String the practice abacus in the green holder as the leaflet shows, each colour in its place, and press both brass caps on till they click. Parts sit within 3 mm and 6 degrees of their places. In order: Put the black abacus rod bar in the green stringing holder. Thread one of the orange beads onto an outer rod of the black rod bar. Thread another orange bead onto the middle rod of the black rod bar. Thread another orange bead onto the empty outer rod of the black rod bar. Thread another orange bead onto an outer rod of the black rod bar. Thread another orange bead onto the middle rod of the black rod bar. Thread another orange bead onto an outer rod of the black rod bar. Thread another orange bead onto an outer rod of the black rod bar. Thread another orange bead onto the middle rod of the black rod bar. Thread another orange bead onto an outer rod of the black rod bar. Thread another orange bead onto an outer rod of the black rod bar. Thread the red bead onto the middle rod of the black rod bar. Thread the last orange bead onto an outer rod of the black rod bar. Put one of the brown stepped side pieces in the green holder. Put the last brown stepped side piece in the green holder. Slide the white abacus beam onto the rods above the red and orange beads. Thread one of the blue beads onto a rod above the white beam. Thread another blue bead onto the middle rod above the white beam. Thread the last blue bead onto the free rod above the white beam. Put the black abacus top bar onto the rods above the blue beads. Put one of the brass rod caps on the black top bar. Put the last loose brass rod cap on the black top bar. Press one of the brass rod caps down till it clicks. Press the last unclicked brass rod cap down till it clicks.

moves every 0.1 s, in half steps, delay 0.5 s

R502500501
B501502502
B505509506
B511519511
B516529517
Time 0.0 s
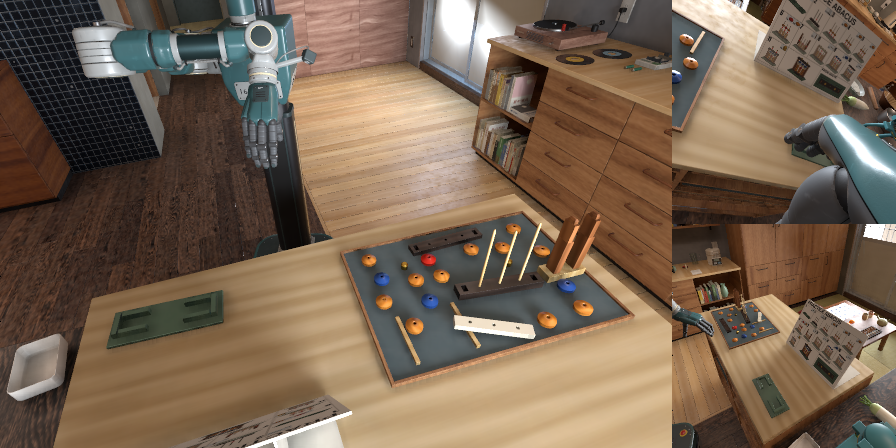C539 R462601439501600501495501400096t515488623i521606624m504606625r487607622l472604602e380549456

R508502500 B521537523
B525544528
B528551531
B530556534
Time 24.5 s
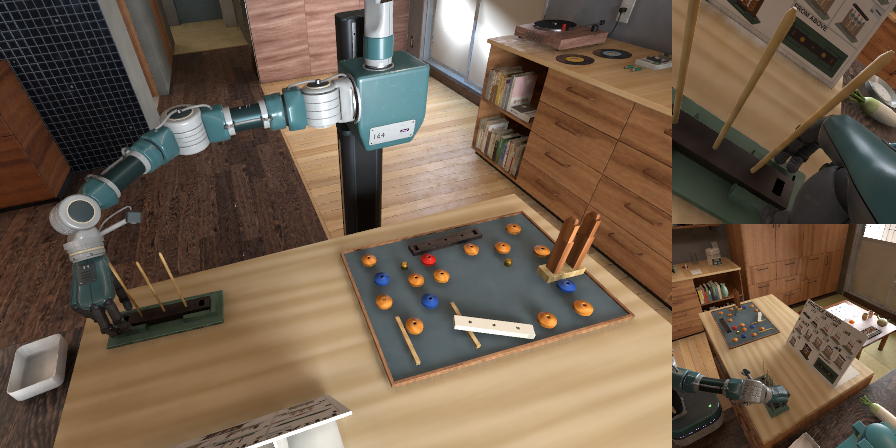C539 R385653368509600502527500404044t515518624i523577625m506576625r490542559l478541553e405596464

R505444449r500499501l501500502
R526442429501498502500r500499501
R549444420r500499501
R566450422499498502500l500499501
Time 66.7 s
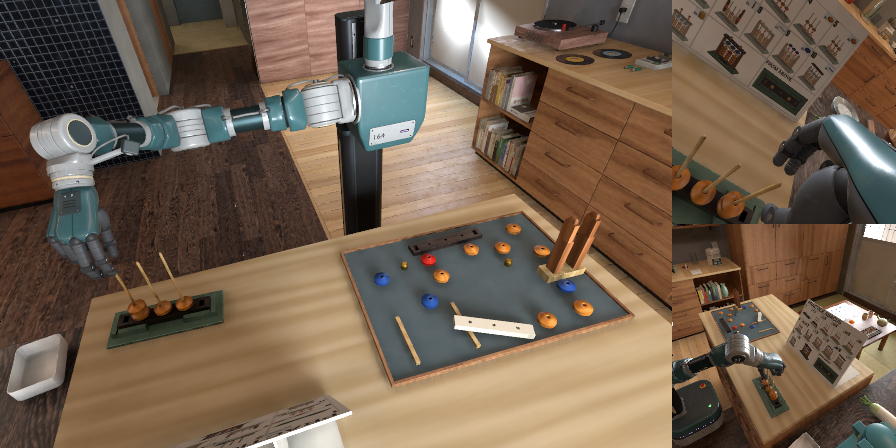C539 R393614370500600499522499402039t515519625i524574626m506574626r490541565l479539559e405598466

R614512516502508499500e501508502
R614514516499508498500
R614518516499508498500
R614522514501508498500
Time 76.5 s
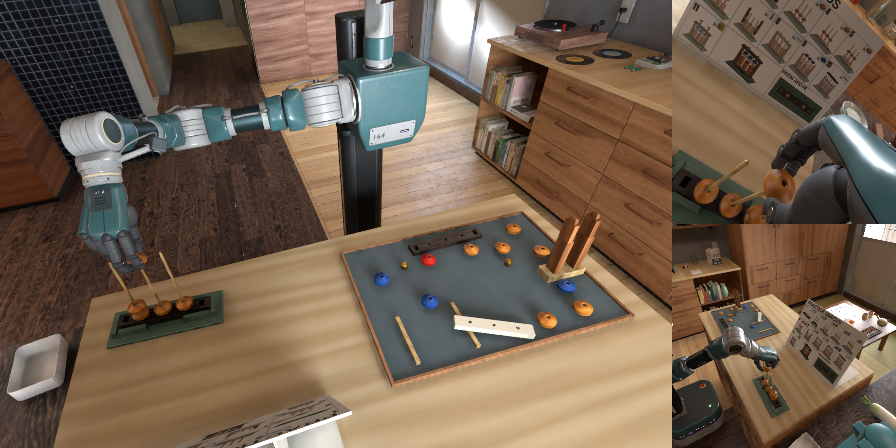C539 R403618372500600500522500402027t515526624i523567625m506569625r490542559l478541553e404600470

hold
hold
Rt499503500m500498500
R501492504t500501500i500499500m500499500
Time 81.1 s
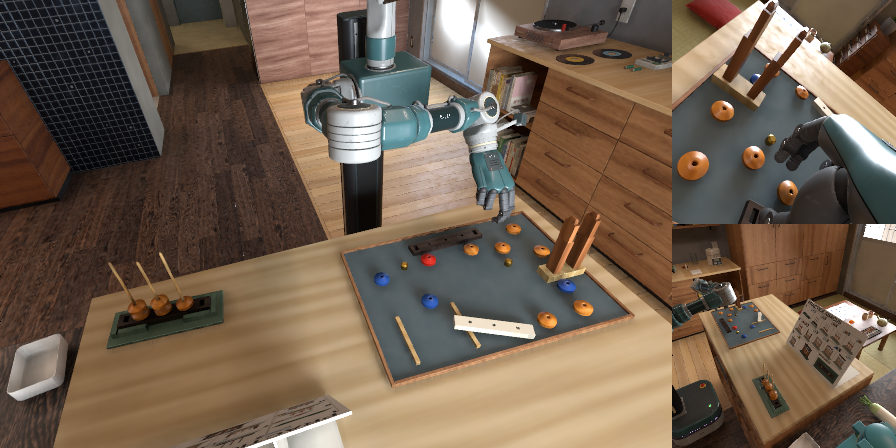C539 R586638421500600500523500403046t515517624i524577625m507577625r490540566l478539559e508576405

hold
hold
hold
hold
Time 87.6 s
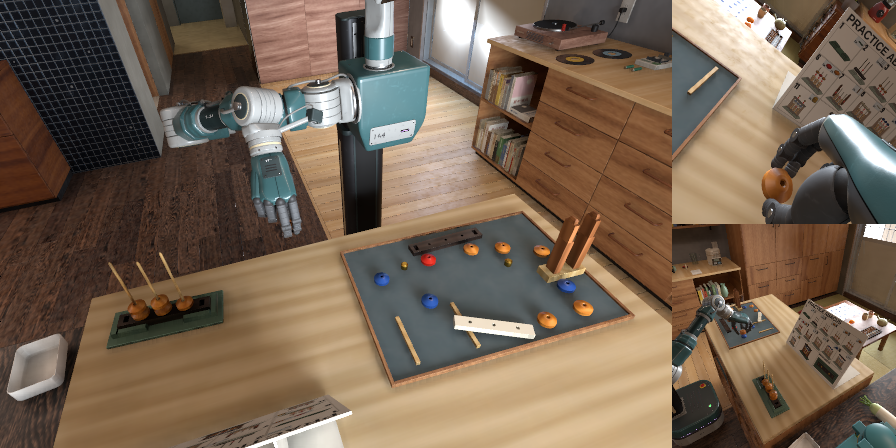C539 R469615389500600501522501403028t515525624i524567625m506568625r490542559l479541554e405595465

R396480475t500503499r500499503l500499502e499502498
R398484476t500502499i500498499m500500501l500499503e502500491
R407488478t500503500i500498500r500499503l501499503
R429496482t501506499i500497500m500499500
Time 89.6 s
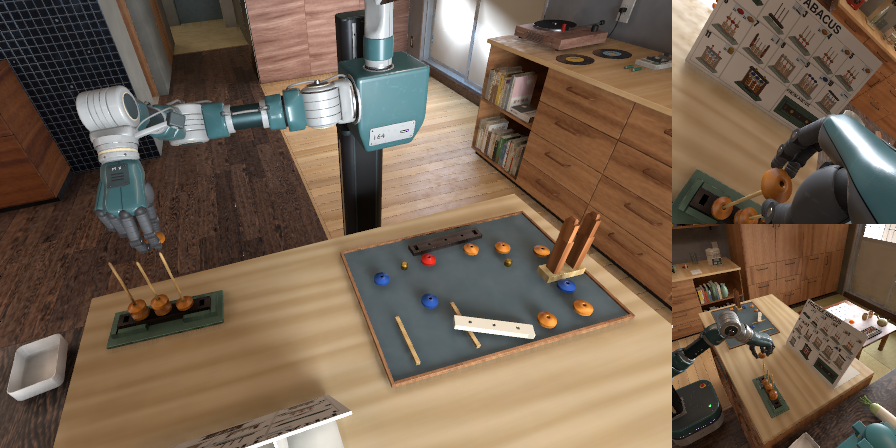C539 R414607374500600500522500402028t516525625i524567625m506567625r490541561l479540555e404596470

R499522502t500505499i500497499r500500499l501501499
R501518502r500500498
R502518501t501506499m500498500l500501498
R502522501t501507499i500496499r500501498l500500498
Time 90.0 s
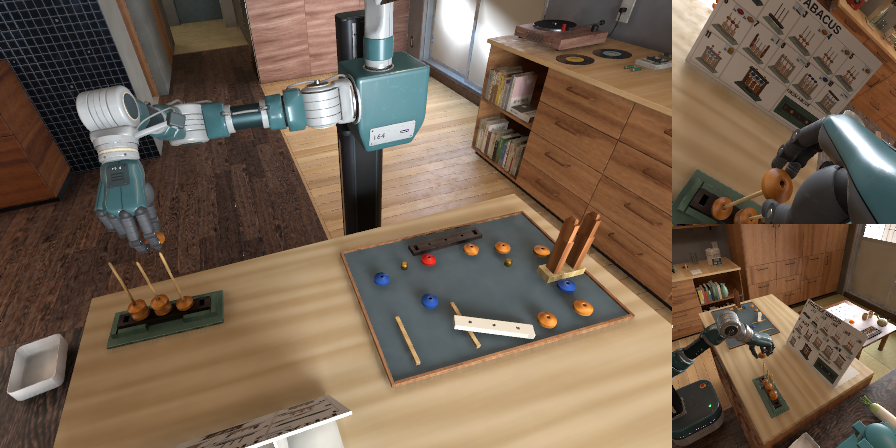C539 R414607374500600500522500402028t515524624i523567626m506568625r490541562l478540556e404596470

R501532502t501508499m499497500r500500497l500500498
R501542502t501507499r500501497l500501498
R501548502t501506499i499496499m500498499
R502546501t501504499m500499499
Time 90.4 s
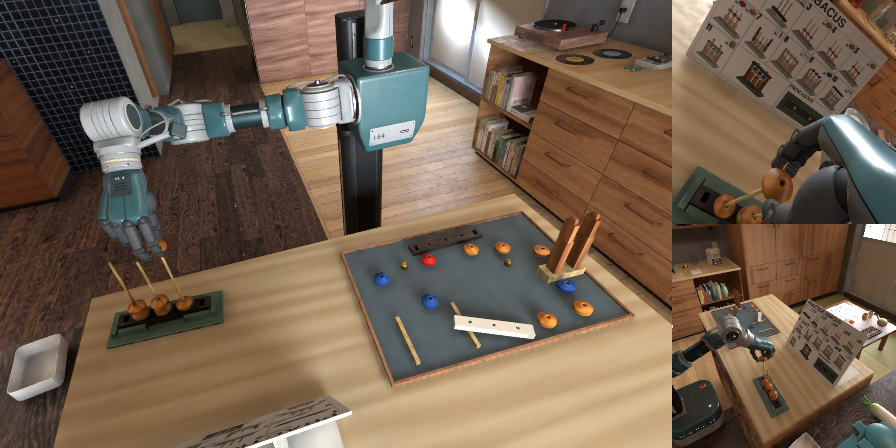C539 R413612374500600500522500402028t515525624i524567625m507568624r490541562l479540556e404596472

R502538501i499497499r500500501l501500500
R503526503t500504499l501499501
hold
R501502502r500500501
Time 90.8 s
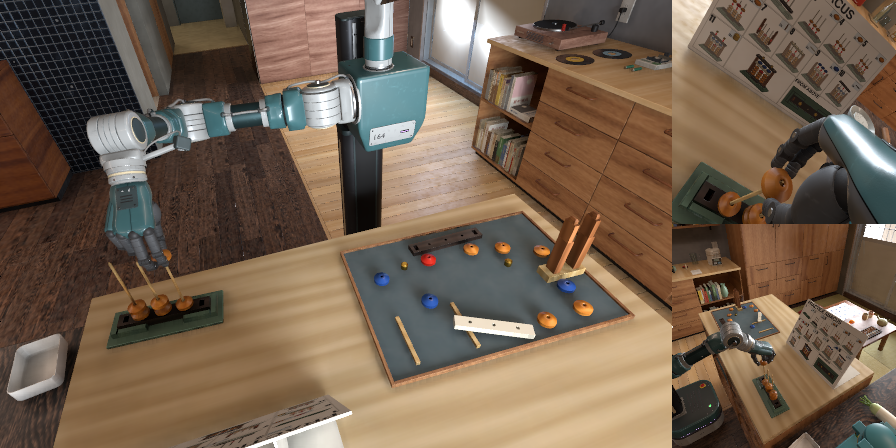C539 R413619374500600501522501402027t515526624i524567625m506567625r490541559l478540554e403597474

Rt500506499i500496499m500499500
Rr500500499
Rt500503500i500498500r500500499
R502496501t500499500i499500500m500500499
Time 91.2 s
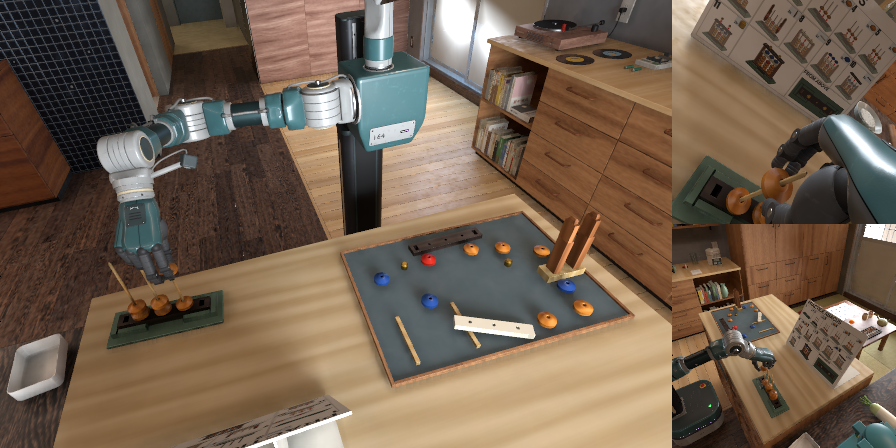C539 R413627374500600501522501402027t516525624i524567625m506567625r490542559l479541554e403597477

R502486501i499501500m500501500
R502470501t500498500i500502500m500502500
R503446503t500498500i500503500m500503500e503502482
R503422503t500497500i500503500m500503500e503502472
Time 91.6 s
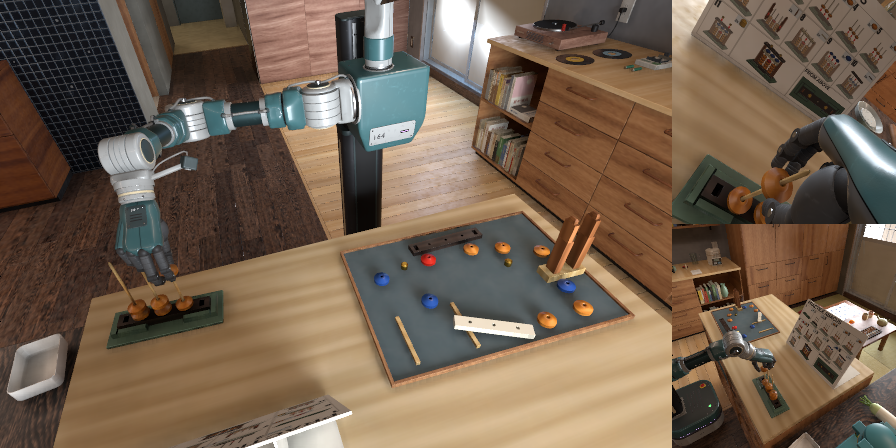C539 R413628374500600500522500402027t515525624i524567625m506567625r490542560l479540554e403597477

R522424506500498500500t500494500i500507500m500507500r500500502l500500502
R560450515500496500500t500494500m500507501l500499503
R595478520500494500500i500505500l500498503
R612496523500492500500r500500502l500499503
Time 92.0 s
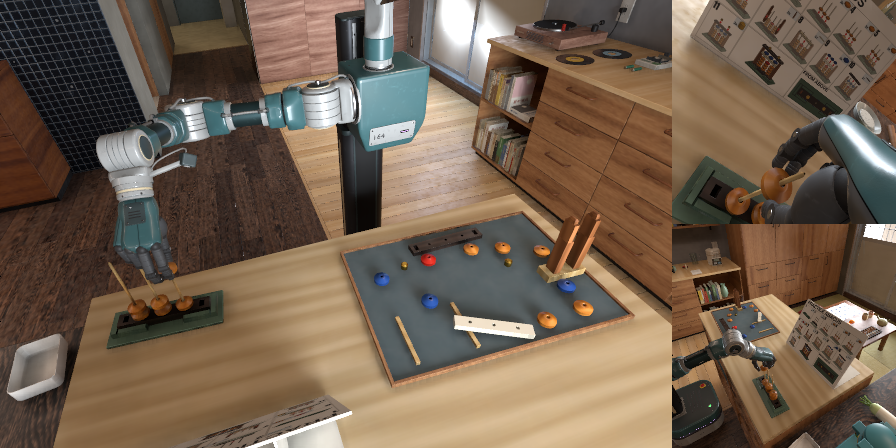C539 R413625374500600500522500402030t515524624i524569625m506568625r490542559l479540554e403597476

R617508524500490500500
R617512524500492500500r500500502
R617514524502492499500r500500502l501500501
R617516524501492498500
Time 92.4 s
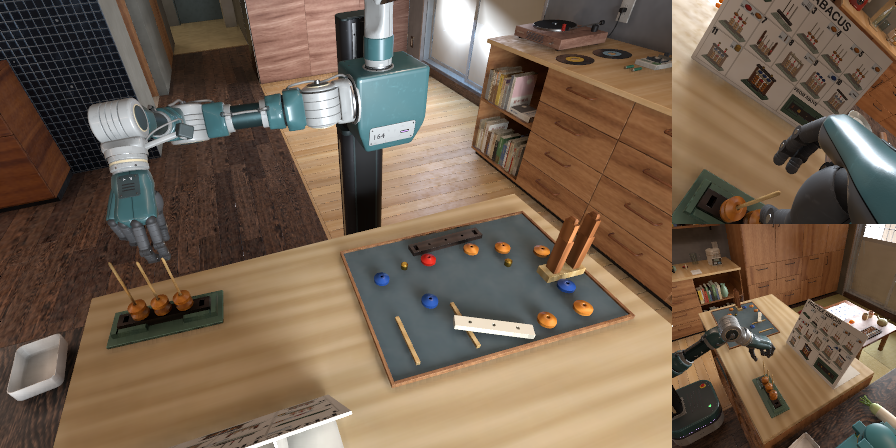C539 R418612375500600500523500403042t515518624i524575625m506575625r490541561l479540556e404597472

R616516522499490498500
R614516523500492500500r500499501
R617516524502492499500
R617518524502492499500r500499501
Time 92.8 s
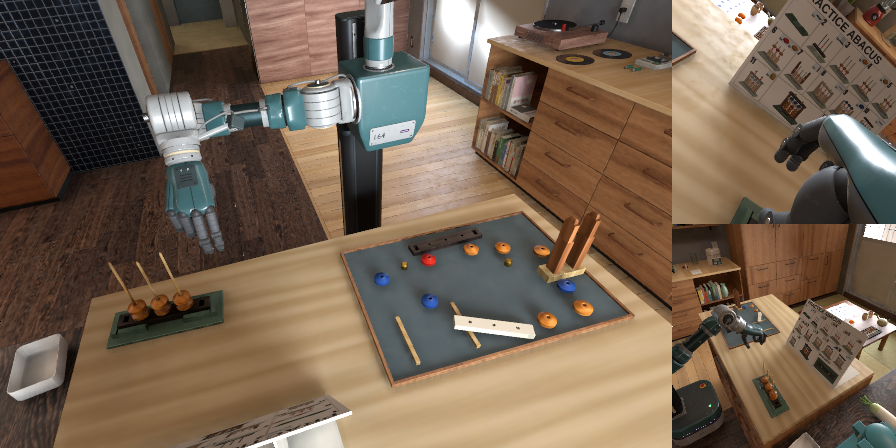C539 R441612380499600500528500404046t515516624i524577625m506577625r490541563l478539559e404596472

R615520525499490498500
R615518525499492498500
R615518525500492500500e534488426
R615520525500492500500e541482422
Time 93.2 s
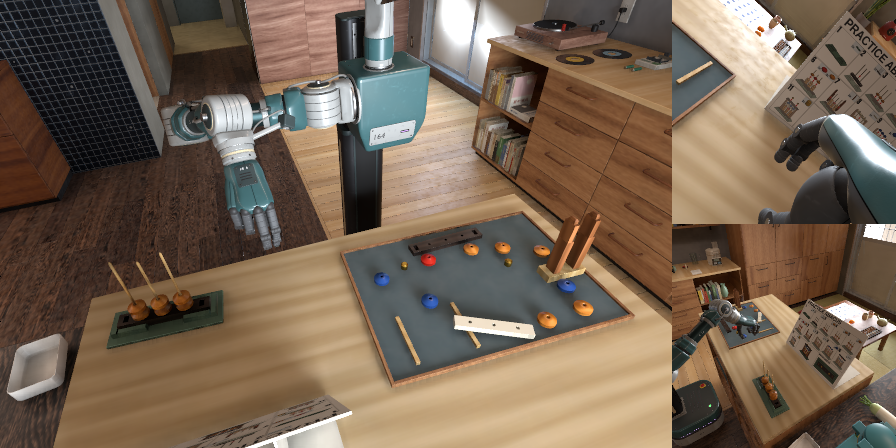C539 R465616384499600500534500406046t515516624i524577625m506577625r490541565l479539559e405595465

R615520525500492500500
R615522525500492500500
R615522525500490500500
R613522525499492498500
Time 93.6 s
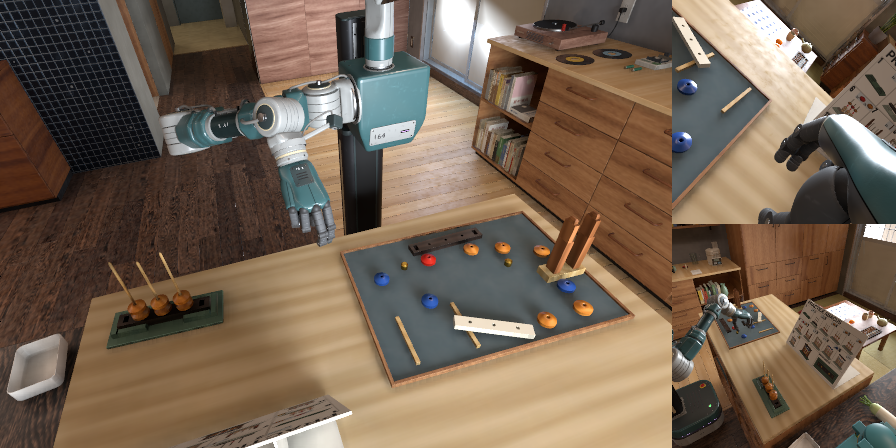C539 R488620389500600500539500408046t515516624i524577625m506577625r490540566l479539559e410593451

R613522525499492498500
R615524525502492499500
R615524525500492500500e601496431
R613524525500492500500e608494441
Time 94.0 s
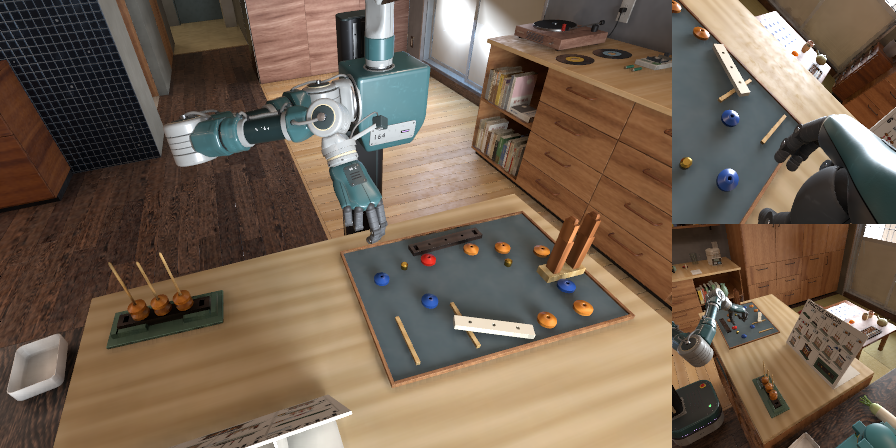C539 R512624393500600500544500410046t515516624i524577625m506577625r490540566l479539559e421590433

R613524525500492500500
R612524523499492498500
R612526523499492498500
R610528524499492498500
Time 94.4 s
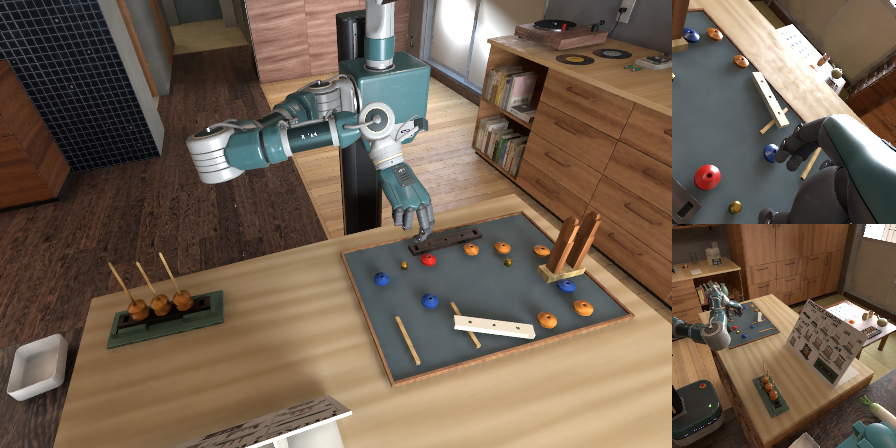C539 R535629398500600500550500413046t515516624i524577625m506577625r490540566l479539559e440590415

R608530524500492500500e605512483
R604530523500492500500e599510491
R588528519498494499500e584516498
R562528514498496499500e554518500
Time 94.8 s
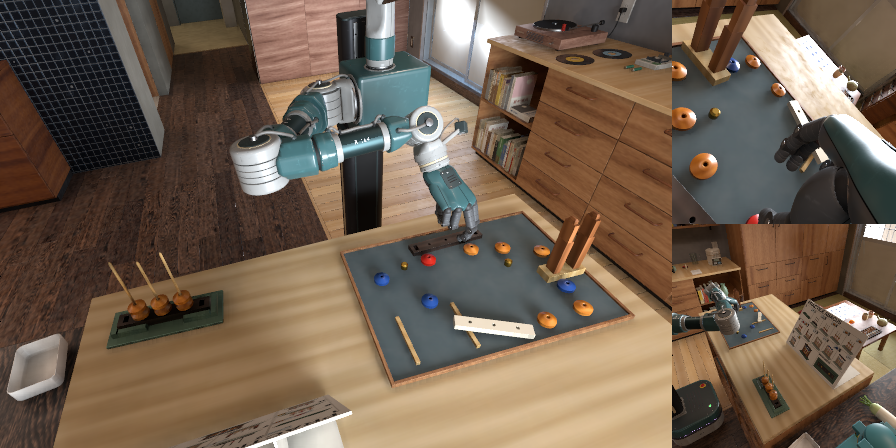C539 R559634402500600500555500416046t515516624i524577625m506577625r490540566l479539559e464590404

R533518507
R514510505500498500500
hold
hold
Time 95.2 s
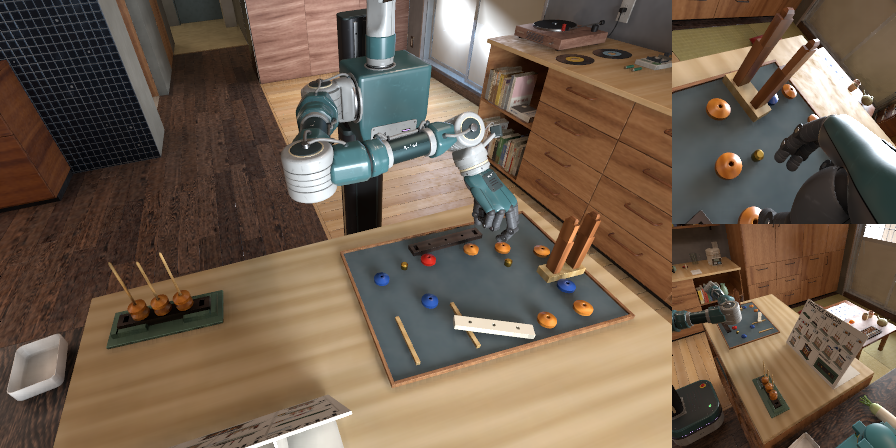C539 R581640407500600501559501420046t515516624i524577625m506577625r490540566l479539559e487592401

hold
hold
hold
R499500502
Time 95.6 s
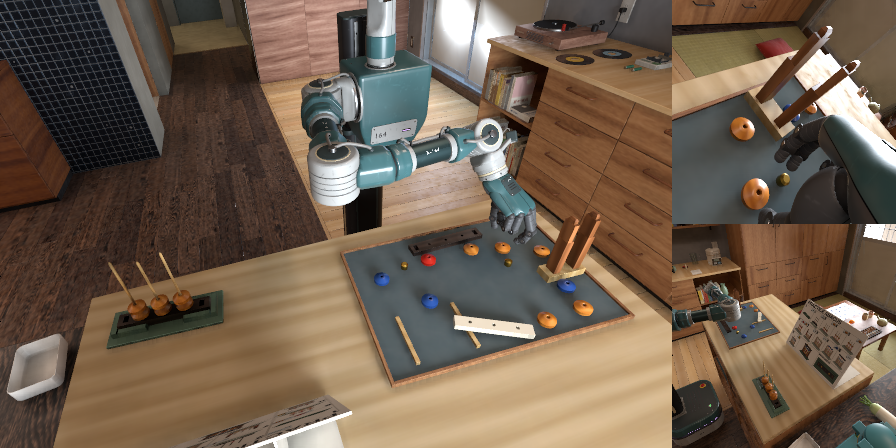C539 R590645409500600500561500421046t515516624i524577625m506577625r490540566l479539559e495594401

hold
R501500502
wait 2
R501516504
R504532505
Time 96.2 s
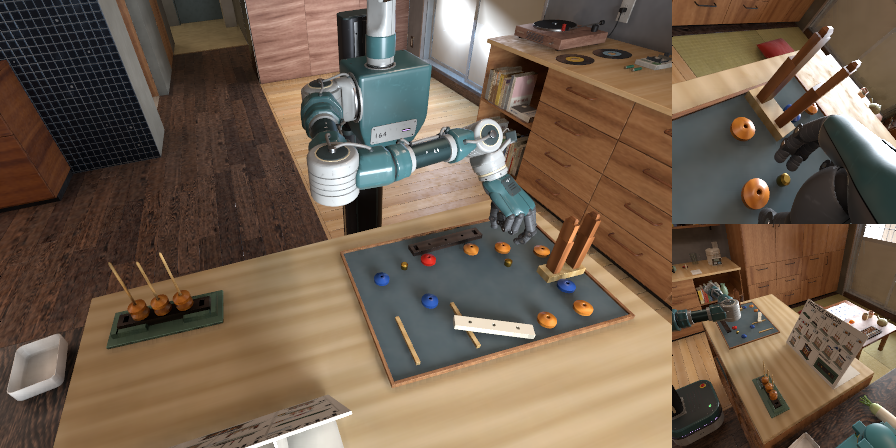C539 R589645409500600500561500421046t515516624i524577625m506577625r490540566l479539559e495595401

R504542505
R504540505
R501538504
R501532502
R501518502
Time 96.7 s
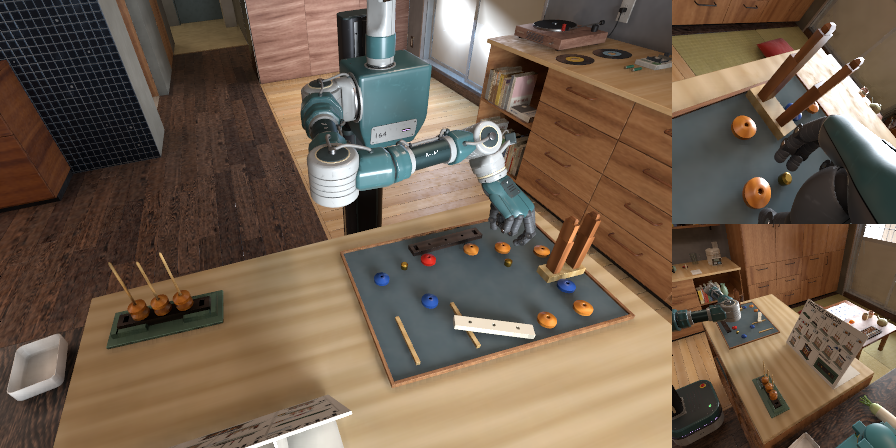C539 R589647409500600500561500421046t515516624i524577625m506577625r490540566l479539559e495595401

hold
R501500502
hold
Rt500503500i500497500m500497500
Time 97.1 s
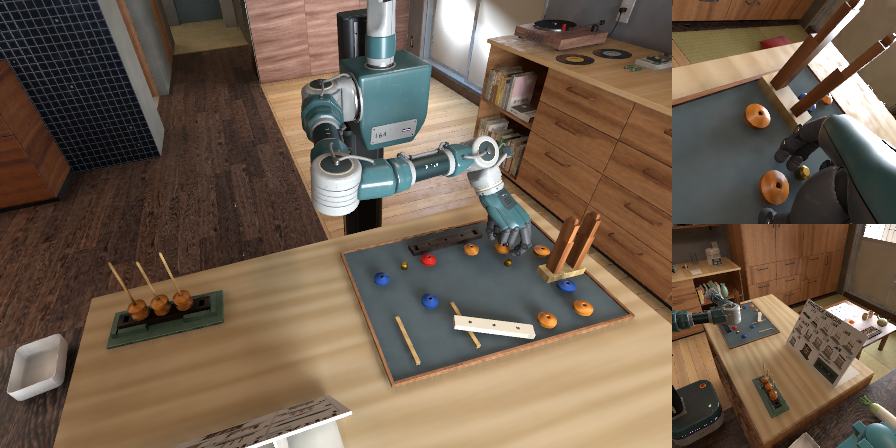C539 R590655409500600500562500421046t515516624i524577625m506577625r490540566l479539559e496600401

Rt500505500i500495500m500495500
Ri500495500m500495500
Rt500504500i500495500m500495500
Rt500504500i500495500m500495500
Rt500504500
Rt499500500i500499500m500499500
Rt500507499i500496499m500496499
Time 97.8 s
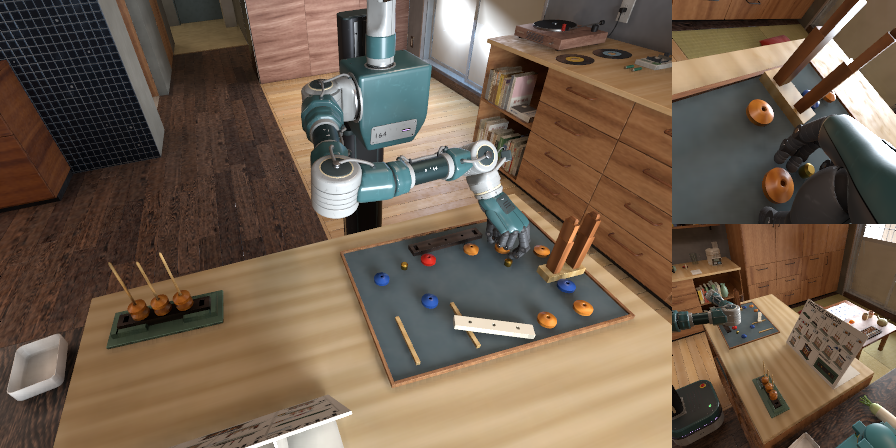C539 R590657409500600500562500421041t515518624i524575625m506575625r490540566l479539559e496602401

Rt501514497i499493499m500493498r500500497l500500498
Rt501517496i499491498m500491497l501500497
Rt501514496i499493498m500493497r500500497
Rt501511497i499494498m500494498r500500497l501501497
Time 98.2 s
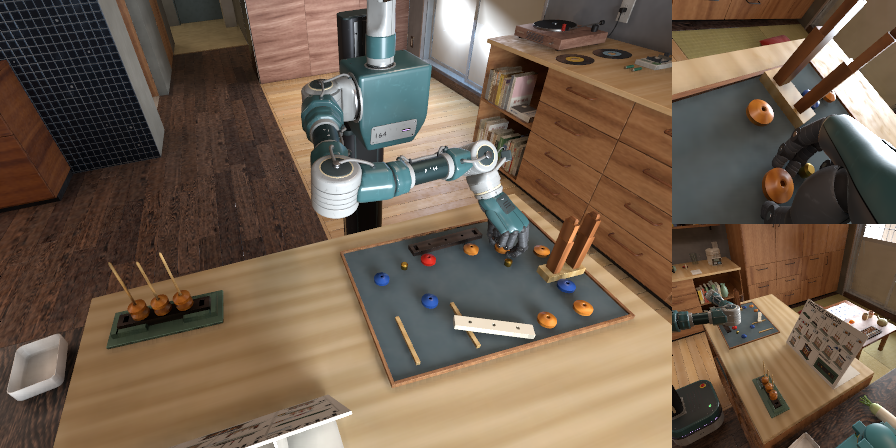C539 R590657409500600500561500421030t515523624i524569625m506569625r490540566l479539559e495602401

R501496502t500506499i500497499m500496499r500500497
R499482502t500504500i500498500m500497500l500500498
R490466501500502500500r499501498l500501498e489476497
R461452494500504500500t500504499i500498500l499501499e462470496
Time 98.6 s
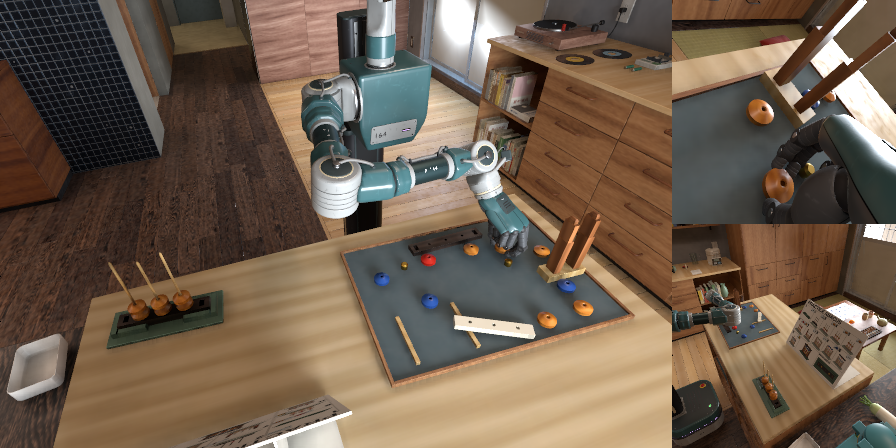C539 R590657409500600500561500421026t515526624i524567625m506567625r490540563l479539558e495602401

R430448488500506500500e429468497
R408448484500506500500i499499500m500498499r500501501l500500501
R398452482500506500500t500503500r500500502l501500502
R395454481500506500500
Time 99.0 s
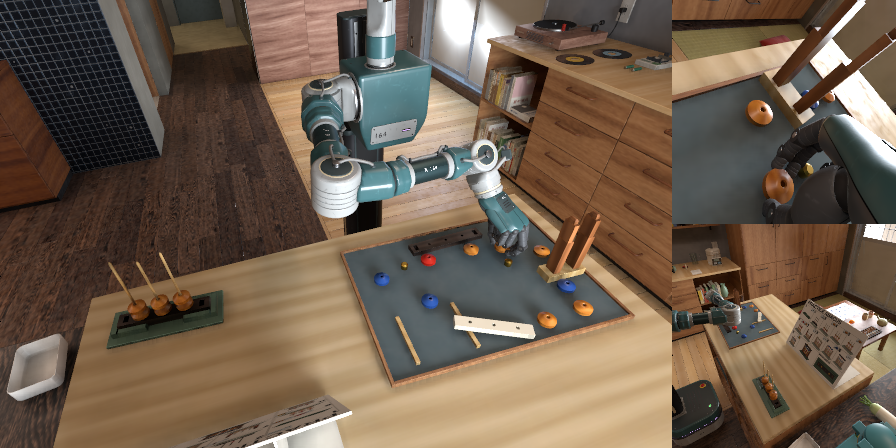C539 R589655409500600500561500421027t515525624i524566625m506567625r491540560l479539555e495601401

R395456481500506500500t500502500i500499500r500500502l501499502e389478526
R395458481501506502500m500499500r500500502e387474535
R395458481501508502500l500499502e387478543
R393460482500508500500r500499502
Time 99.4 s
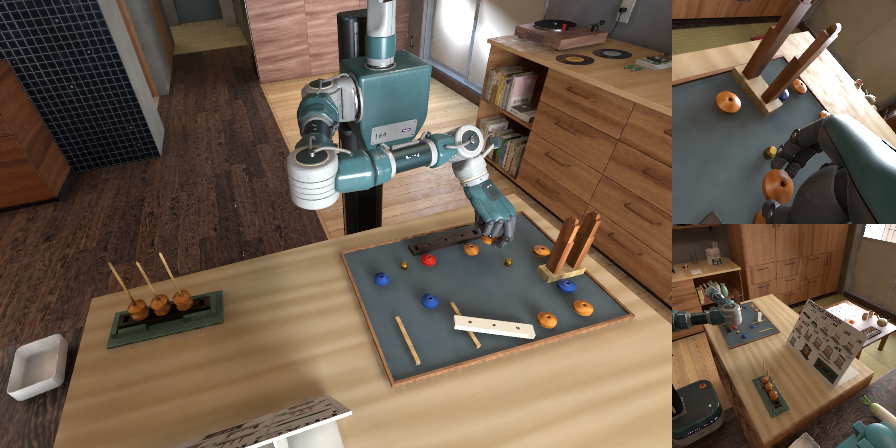C539 R577645407500600500559500419028t515524624i524566625m506567626r490541559l478540554e483595401

R393462482500508500500t501502499
R393464482501506502500
R393464480501506502500r500500501l500500501
R393466480501508502500
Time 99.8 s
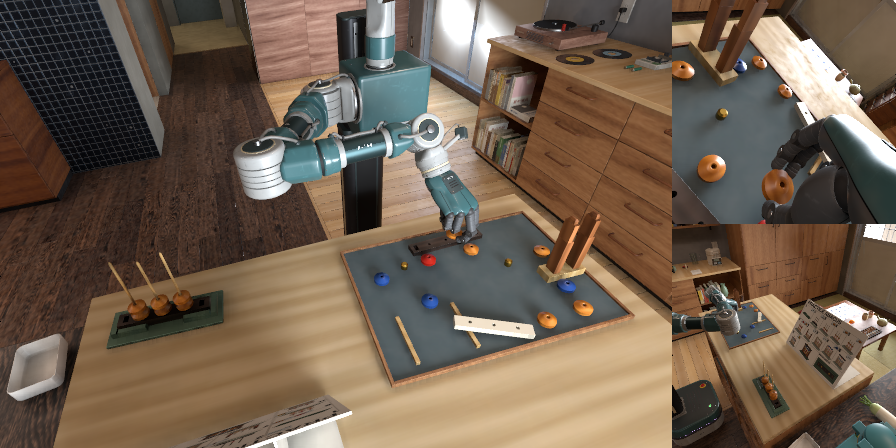C539 R555636402501600500555500416028t515524625i524567626m506567626r490541562l479539556e459590406

R391466480498508501500t500502500
R391468480498508501500t500503500m500498499
R391468480500506500500r500500499l501500499
R391468480501506502500
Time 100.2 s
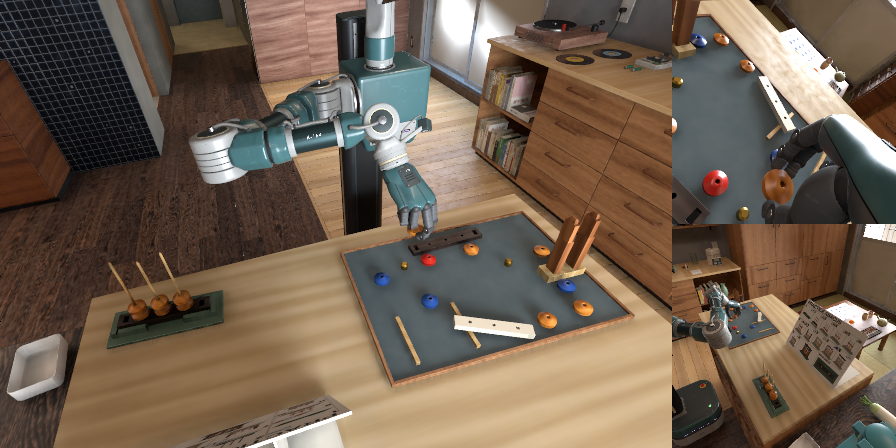C539 R532628398501600500550500414028t515524624i524567626m506567626r490540564l478539558e437589418

R391470480501508502500t500502500
R391472480500508500500m500499500
R390472478498508501500
R388474479499508502500
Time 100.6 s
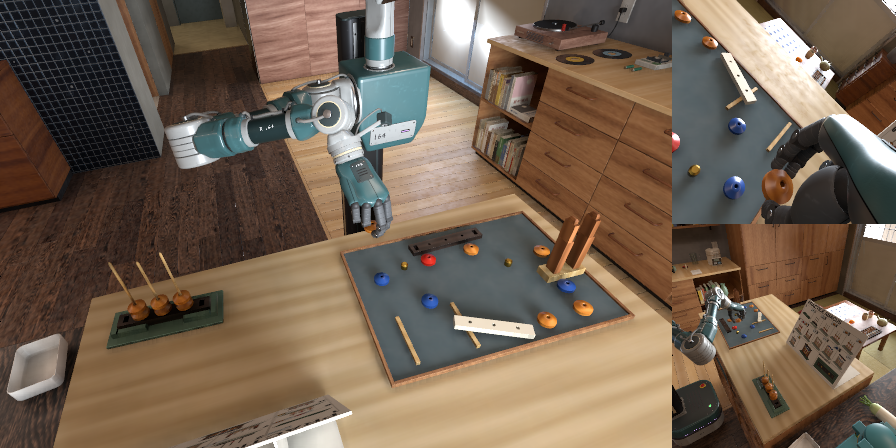C539 R509622393501600500546499411028t515524624i524567626m506567626r490540564l478539558e419591435

R389476481501508502500r500500501l500500501
R389478481500506500500e484512548
R389478481500506500500e488514539
R389478481498508501500e494510531
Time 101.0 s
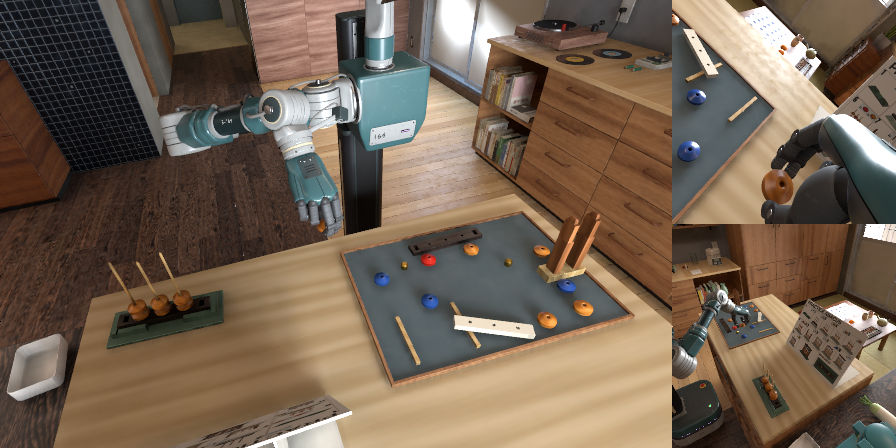C539 R487616388501600500541500409028t515523625i524567626m506567625r490540564l479539557e409593452

R388480479499508502500e496506524
R386484479499508502500e497504518
R386486479501508502500t499501500e499502511
R387490481500508500500e501500504
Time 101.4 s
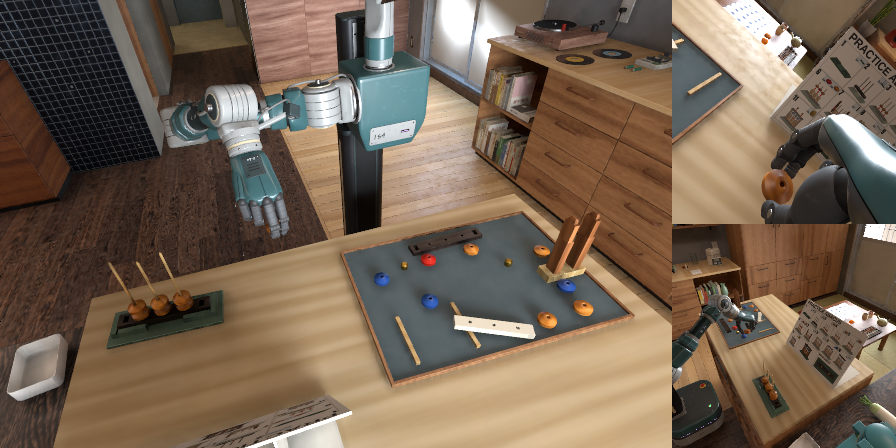C539 R463611384501600500537500407029t515524625i524567626m506567626r490540564l479539558e405595464

R389492481500506500500e501500498
R389496481499506502500e503498489
R388498479499508502500e503496481
R393502480499508502500t501502499
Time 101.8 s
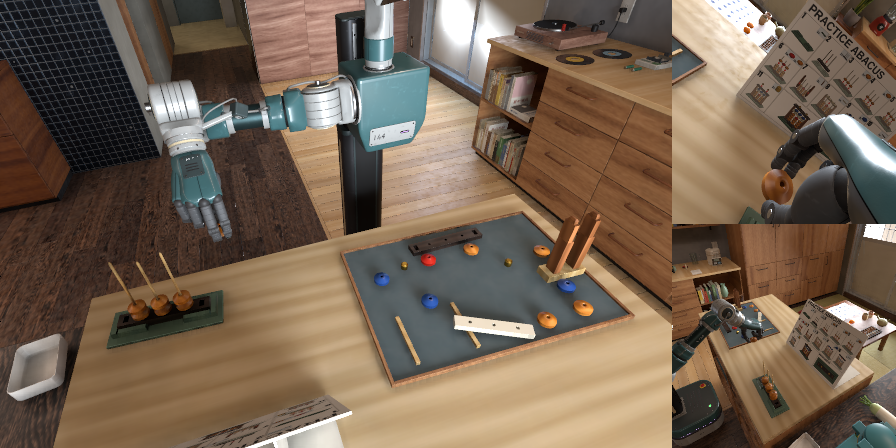C539 R440607379501600500532500405029t515524625i524567626m506567626r490540564l479539558e404596469

R400506482501508502500
R422508486
R448506492499504502500
R477502498t500502500
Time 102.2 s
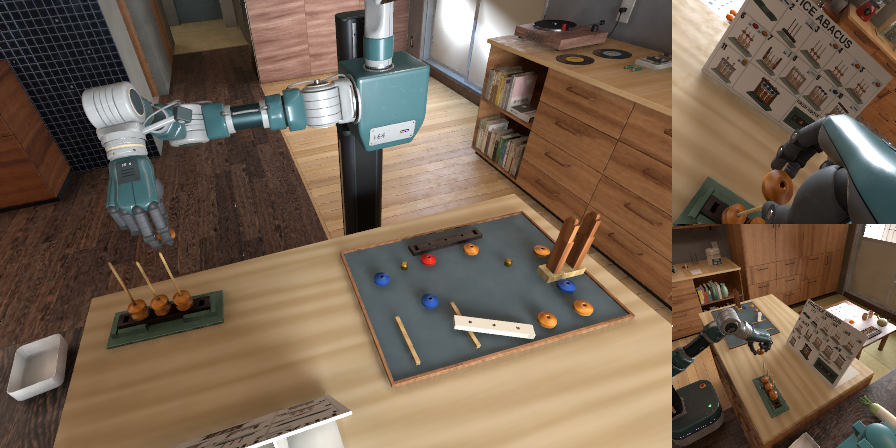C539 R416606374501600500527500404029t515523625i524566626m506567626r490540564l479539558e404596468

Rt500503500
Rr500500499l500500499
R502498501
R502500501t500502500
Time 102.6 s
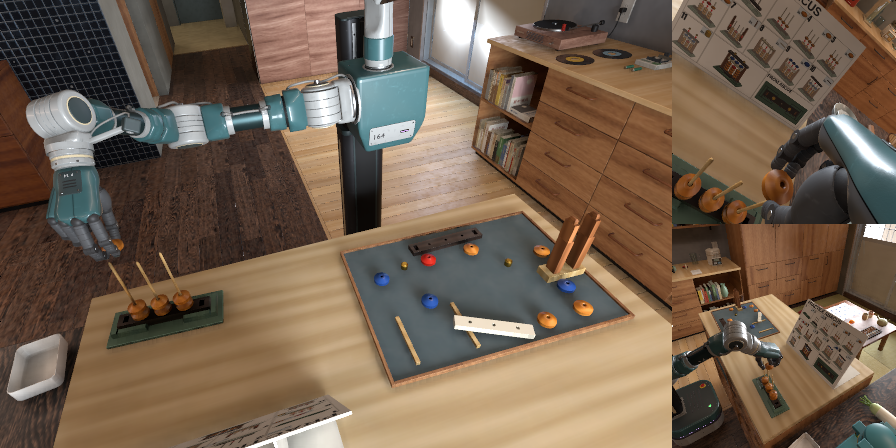C539 R395607370501600501523501403029t515523624i524567626m506567626r490540564l479539558e405595463

R504510499
R506520498
R504524501r500500501l501500501
R503524503
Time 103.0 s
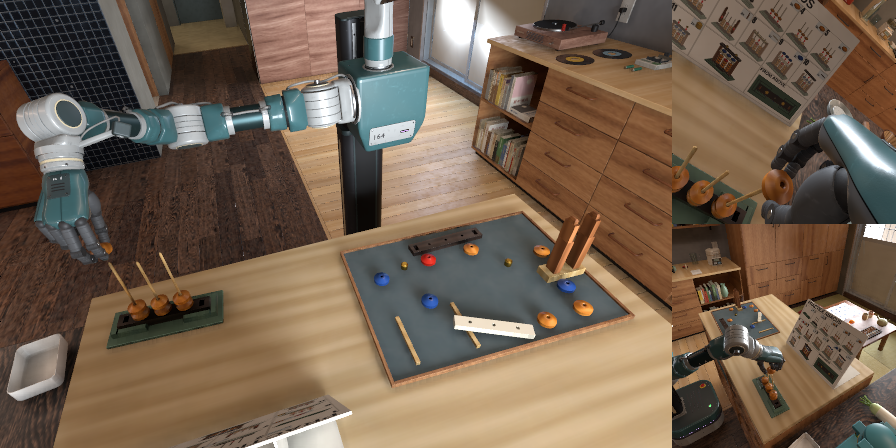C539 R392607370500600500522500402028t515524624i524567626m506567626r490540564l479539558e406595463

R503526503
R502534501
R501546502
R501552502
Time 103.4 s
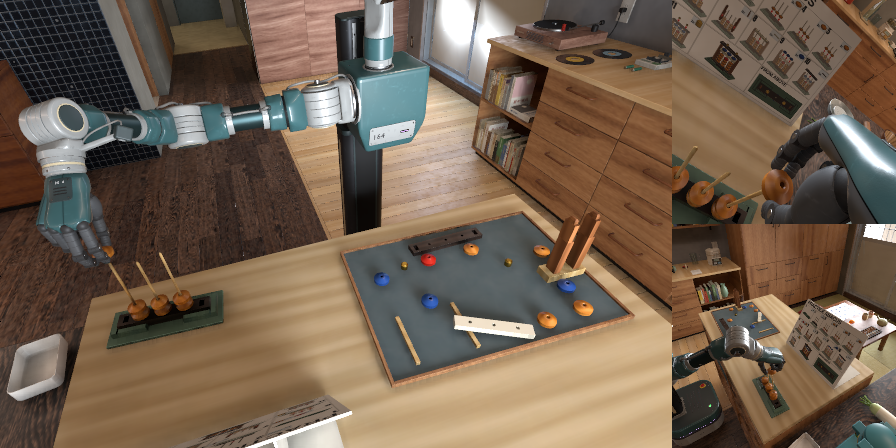C539 R392610369500600500522500402029t515523625i524567626m506567626r490540564l478539557e405595464

R501550502
R502542501
R503526503
hold
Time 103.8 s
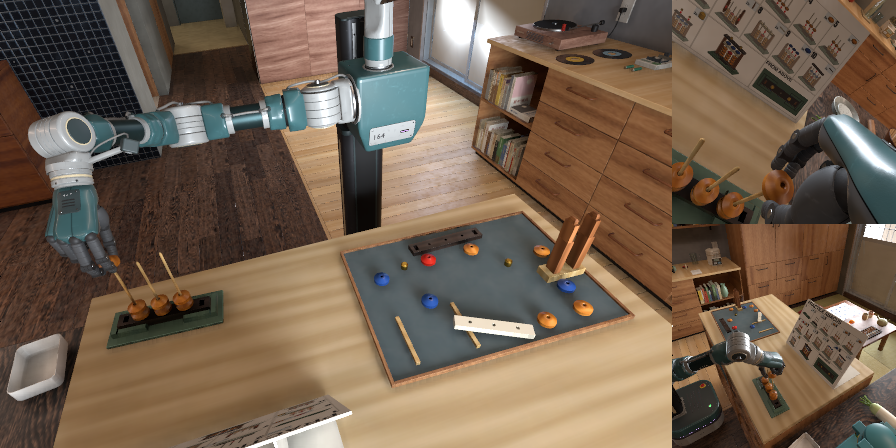C539 R393616369500600500522500402028t515524625i524566626m506567626r490540565l479539558e405595466

hold
hold
hold
hold
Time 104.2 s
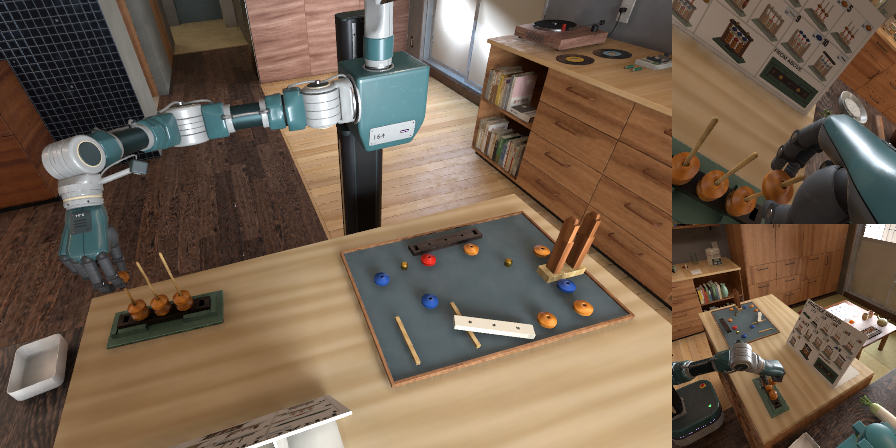C539 R392626369500600500522500402028t515524625i524566626m506567626r490540565l479539558e404596469

R502496501
hold
hold
hold
R502496501t500501500m500499500
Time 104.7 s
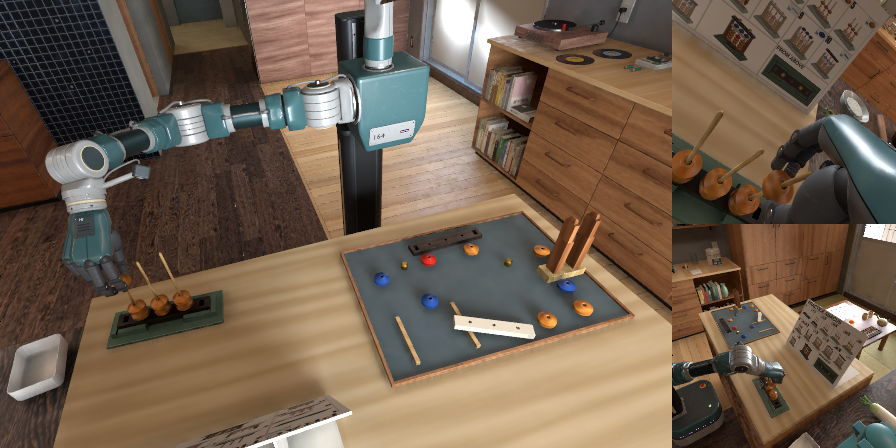C539 R393628369500600500522500402028t515524625i524566626m506567626r490540565l479539558e404596470

R503492503t500501500m500499500
R503478503t500499500i500501500m500501500
R501462504t500498500i500502500m500502500
R503438503t500497500i500503500m500503500
R507424504t500497500i500504500m500504500
R538434508t500493500i500509500m500508500r500500501
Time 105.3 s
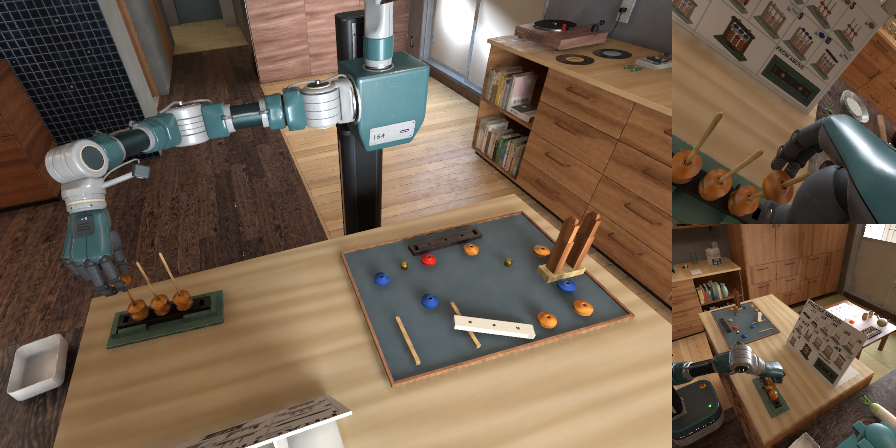C539 R393627369500600500522500402028t515524625i524566626m506567626r490540565l479539558e404596470

R569458516t500495500i500508500l500500501
R596482523
R605498527501500498500m500502499r500500501
R611508526
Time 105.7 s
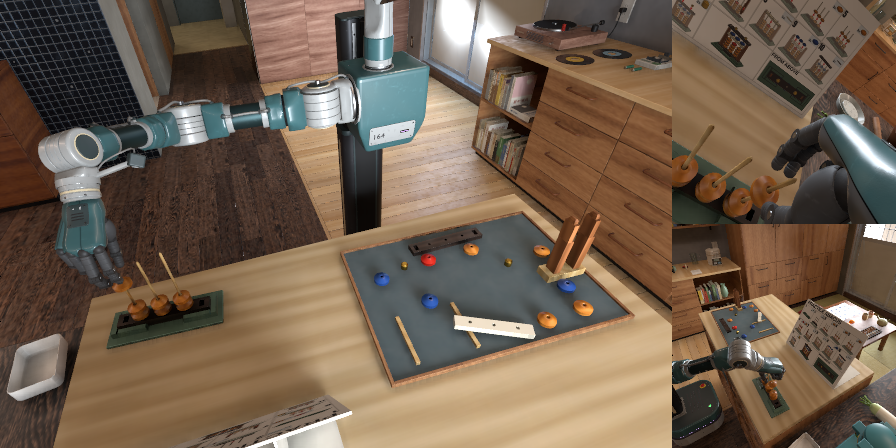C539 R393620369500600500522500402032t515522625i524568626m506569626r490540565l479539558e404595468

R611512526
R613514525
R611514527
R613514525
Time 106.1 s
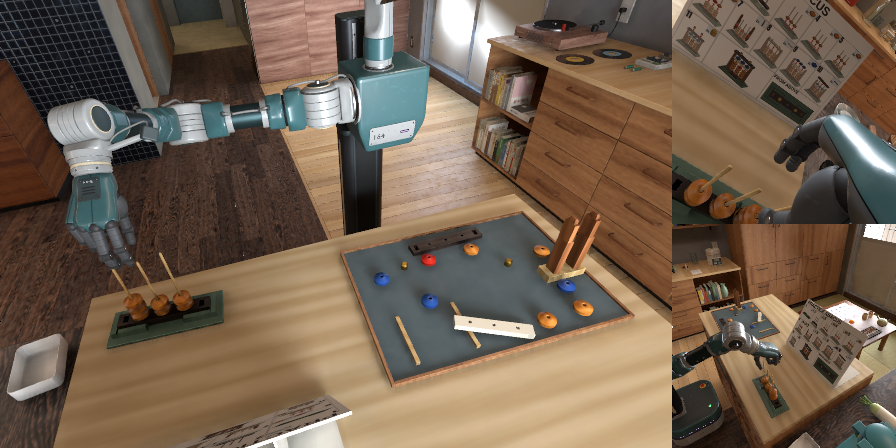C539 R404610372500600500522500402046t515516625i524577626m506577626r490540565l479539559e404595469

R611514526
R611516526
R611518526500498500500
R611518526500494500500
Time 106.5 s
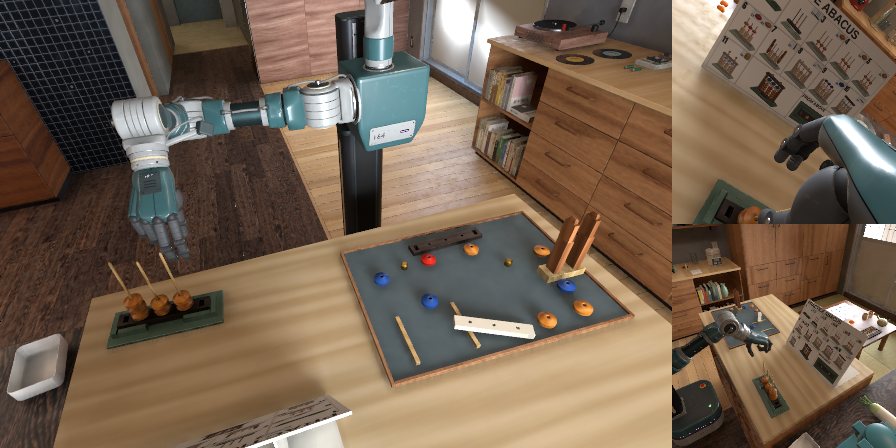C539 R427613377500600500521500402047t515516625i524577626m506578625r490540566l479539559e403595474

R611518526501490498500
R611518526501482498500
R611518526500476500500
R611518526500472500500
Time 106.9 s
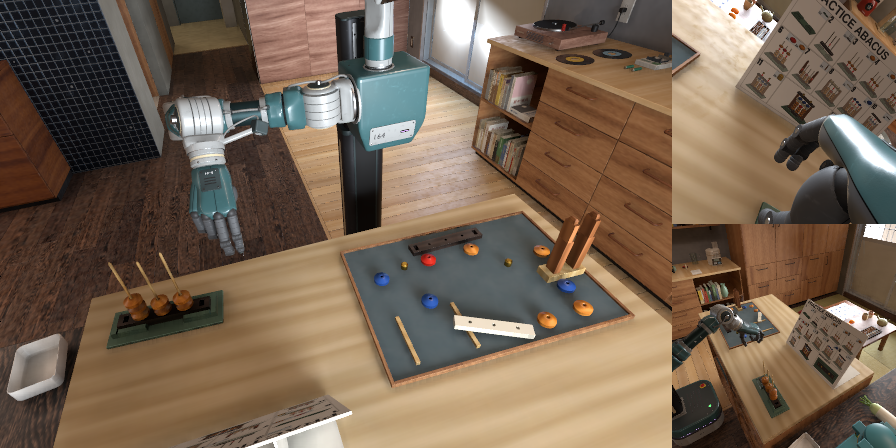C539 R450616382500600500521500402047t515516625i524577626m506578625r490540566l479539559e404594472

R611520526500472500500
R609520526500472500500
R609520526500472500500
R609520526500472500500
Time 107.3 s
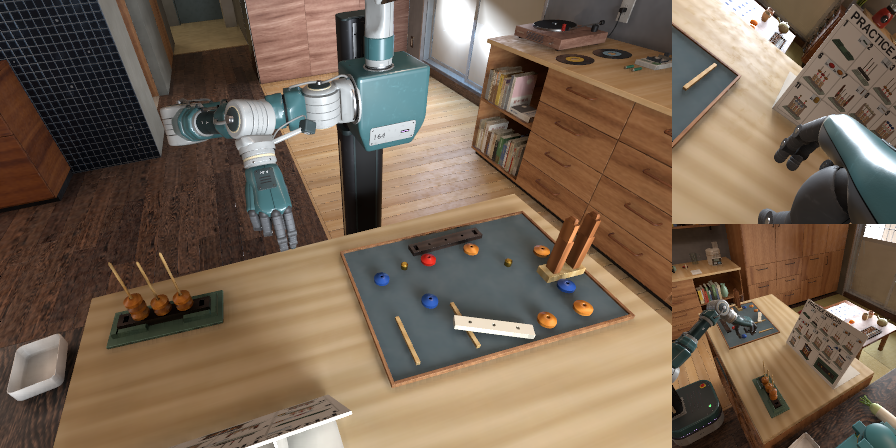C539 R472620387501600500528500404047t515516625i524577626m506578625r490540566l479539559e405594464

R609522526500472500500
R609522526499472498500
R609522526499472498500
R609522526500472500500
